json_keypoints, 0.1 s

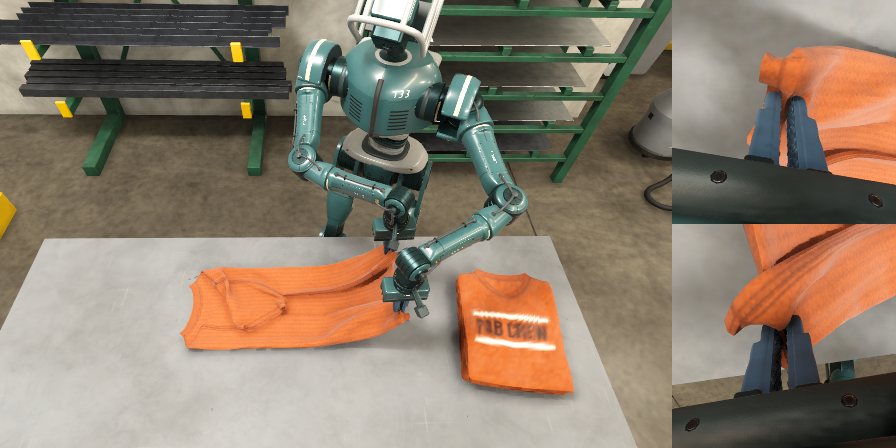R 388 158 950, 1 0 -100, 46 -89 1, 7. L 552 241 949, 0 0 -100, 47 -88 0, 8. Base. Camera 1119 271 1974, -58 -22 -79, -39 92 3
{"right": {"points": [386.5, 158.4, 1069.8, 381.9, 170.3, 949.7, 394.5, 146.3, 949.9]}, "left": {"points": [552.0, 241.7, 1069.1, 558.4, 229.3, 949.1, 545.5, 253.6, 949.1]}, "base": [0.0, 0.0, 0.000]}

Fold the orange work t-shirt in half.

{"right": {"points": [383.5, 162.5, 1100.0, 379.3, 173.3, 979.9, 390.8, 151.3, 980.1]}, "left": {"points": [551.3, 245.8, 1099.4, 556.3, 234.1, 979.4, 544.6, 256.5, 979.4]}, "base": [0.0, -0.2, 0.000]}
